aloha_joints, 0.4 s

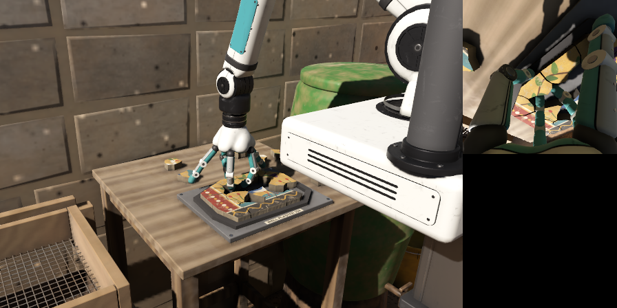R joints -9 41 119 0 20 -163, 493 70 36, 0 0 -100, -99 14 0, 42, tips 0 -29 147, 107 -34 135, 18 24 147, -17 24 147, -102 -33 138. Torso joints 790. Base. Camera -282 618 488, 76 -53 -37, -57 -82 1
[-0.156, 0.724, 2.072, 0.007, 0.342, -2.848, 0.27, 0.000, -0.029, 0.147, 0.107, -0.034, 0.135, 0.018, 0.024, 0.147, -0.017, 0.024, 0.147, -0.102, -0.033, 0.138, 0.790, 0.000, 0.000, 0.000]

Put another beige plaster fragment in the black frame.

[-0.157, 0.707, 2.080, 0.007, 0.352, -2.848, 0.32, 0.000, -0.035, 0.147, 0.108, -0.035, 0.134, 0.021, 0.028, 0.147, -0.020, 0.028, 0.147, -0.104, -0.034, 0.137, 0.790, 0.000, 0.000, 0.000]
